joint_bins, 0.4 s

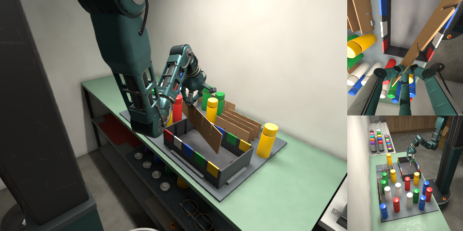R joints -25 8 122 -17 -93 -137, 436 163 233, 6 25 -97, -94 33 3, 0, tips 0 -10 153, 6 3 151, -6 3 151. Torso joints 776. Base. Camera -94 -392 632, 53 67 -52, 78 -62 0

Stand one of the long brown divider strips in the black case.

144 105 143 170 149 70 41 128 128 128 128 128 128 128 128 128 128 128 128 128
